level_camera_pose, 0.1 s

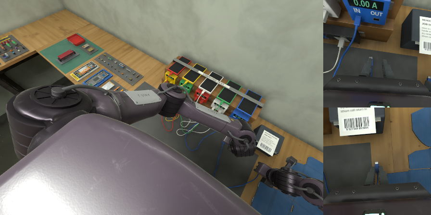R 475 725 79, 21 94 27, 78 0 -63, 11. L 364 702 224, 30 87 40, 81 -1 -58, 28. Base. Camera 1585, 0 85 52, 100 0 0
R619681270521594527578500437011 L591675306530587540581499442028 B500500500

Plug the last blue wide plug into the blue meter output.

R619681270521594527578500437000 L589680307526587543586500448028
